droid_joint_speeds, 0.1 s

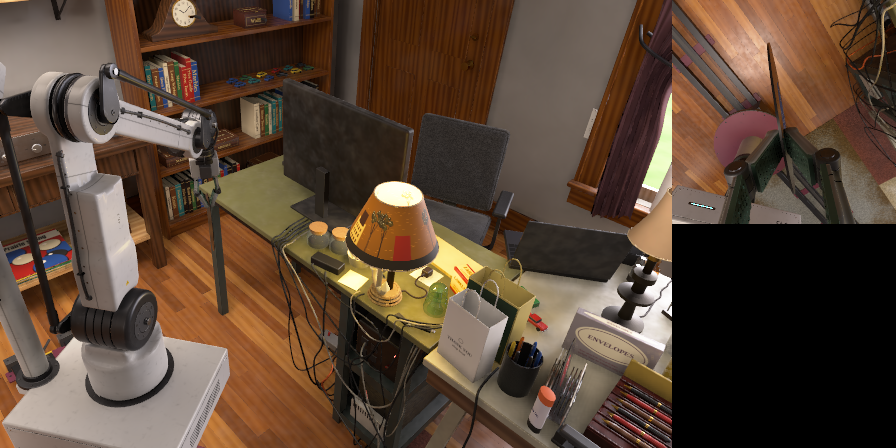R joints 0 5 121 -1 90 -28, 525 1 295, 0 -1 -100, 48 -88 1, 2. Torso joints 266. Base. Camera -656 -569 1096, 82 13 -56, 19 -98 5

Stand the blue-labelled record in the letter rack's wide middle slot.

[-0.02, 0.01, 0.00, -0.01, 0.00, 0.02, 1.00, 0.000, -0.042, -0.064, -0.11]
